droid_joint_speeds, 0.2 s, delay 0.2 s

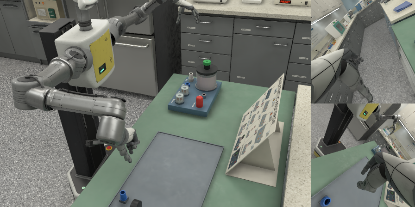R joints 61 100 -64 87 142 -86 -105, 489 -560 167, 16 4 -99, -21 98 1, 14, tips 15 29 134, 17 72 136, 7 47 80, -11 43 71. L joints -4 80 37 131 73 -100 50, 443 538 275, 0 -1 -100, -93 -36 1, 104, tips 9 10 133, 25 -112 135, 7 -113 135, -11 -113 131. Torso joints 695. Base. Camera 888 -1304 954, -29 77 -56, 95 31 -7

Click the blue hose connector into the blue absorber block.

[-0.23, -0.20, -0.04, -0.41, -0.10, -0.04, -0.41, 0.87, 0.000, 0.000, 0.000, 0.000, 0.000, 0.000, 0.000, 0.000, 0.000, 0.000, 0.000, 0.000, 0.00, 0.00, 0.01, 0.00, 0.00, 0.00, 0.00, 0.00, 0.000, 0.000, 0.000, 0.000, 0.000, 0.000, 0.000, 0.000, 0.000, 0.000, 0.000, 0.000, 0.000, 0.000, 0.000, 0.00]
